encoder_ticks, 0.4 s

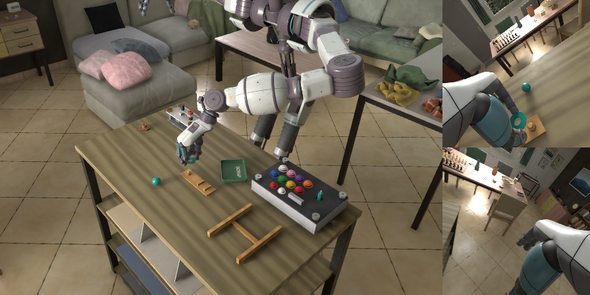R joints 115 98 -62 138 -97 99 -119, 419 -459 1313, -1 0 -100, 90 -44 -1, 119, tips 21 -14 152, 30 130 154, 6 130 155. L joints 110 54 -108 105 51 -54 68, 762 246 985, 1 0 -100, -100 1 -1, 19, tips 22 -30 153, 23 -84 155, 9 -54 83. Torso joints 517. Base. Camera 1389 1165 1862, -52 -61 -60, -76 65 0
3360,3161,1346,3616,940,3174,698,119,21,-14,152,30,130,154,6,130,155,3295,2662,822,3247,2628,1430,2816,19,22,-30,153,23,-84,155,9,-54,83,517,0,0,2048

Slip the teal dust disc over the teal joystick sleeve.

3363,3160,1349,3614,942,3176,697,119,21,-14,152,30,130,154,6,130,155,3354,2786,818,3315,2682,1424,2733,4,23,-45,150,25,-69,152,9,-55,79,515,0,0,2048
